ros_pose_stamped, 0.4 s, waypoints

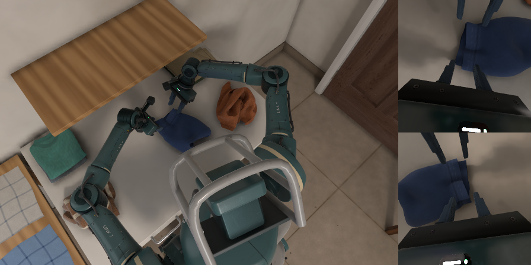R 527 -225 845, 5 42 -91, 100 0 5, 41. L 524 -118 833, 4 -46 -88, -100 1 -5, 43. Base. Camera 7 129 1891, 31 -30 -90, -68 -73 1
right_pose: {position: {x: 0.5272, y: -0.2250, z: 0.8454}, orientation: {x: -0.688, y: -0.693, z: -0.170, w: 0.131}}
right_gripper: {position: 0.0412}
left_pose: {position: {x: 0.5235, y: -0.1177, z: 0.8328}, orientation: {x: 0.680, y: -0.692, z: 0.186, w: 0.152}}
left_gripper: {position: 0.0427}
base: {forward: 0.0000, left: 0.0000, turn_left: 0.000}

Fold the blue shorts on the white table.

right_pose: {position: {x: 0.5200, y: -0.2214, z: 0.8106}, orientation: {x: -0.688, y: -0.693, z: -0.170, w: 0.131}}
left_pose: {position: {x: 0.5168, y: -0.1226, z: 0.8074}, orientation: {x: 0.680, y: -0.692, z: 0.186, w: 0.152}}
base: {forward: -0.0002, left: 0.0000, turn_left: 0.000}
